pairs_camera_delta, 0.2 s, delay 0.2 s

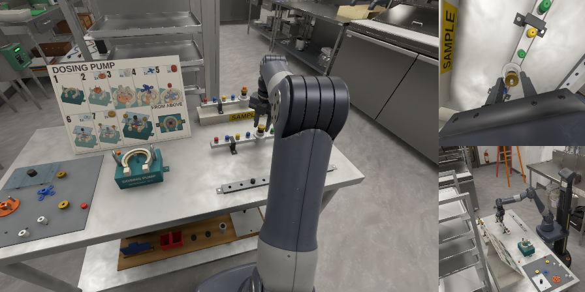R 163 -77 743, 0 73 69, 81 41 -43, 36. Base. Camera 543, 0 -73 -69

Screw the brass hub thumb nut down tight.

position x=+1 y=+0 z=+0 rotation rx=-0.1 ry=-2.5 rz=-2.4 grip=-36
